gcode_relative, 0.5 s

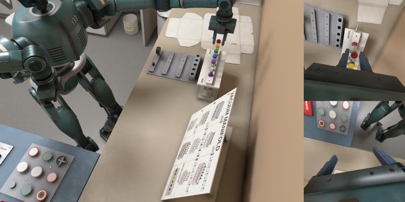R 300 -208 308, 0 -1 -100, -74 68 -1, 110. L 542 513 220, 0 1 -100, 94 35 0, 31. Base. Camera 908 -399 992, -41 46 -79, 78 62 -4

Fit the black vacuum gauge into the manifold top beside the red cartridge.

T2 G91 G1 X-1.5 Y-0.5 Z21.1
